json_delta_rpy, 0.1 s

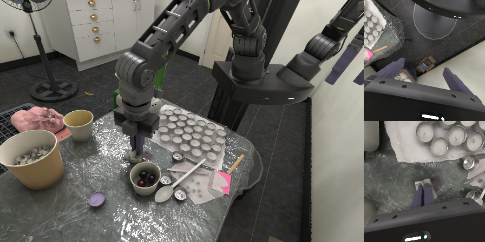R 359 -661 16, 0 1 -100, 57 82 0, 4. L 387 -60 287, 0 0 -100, 0 100 0, 110. Camera 731 -681 460, -71 28 -64, 24 96 15

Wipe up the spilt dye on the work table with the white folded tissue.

{"right": {"position": {"x": 6.5, "y": 2.8, "z": -0.3}, "grip": 0.00}}
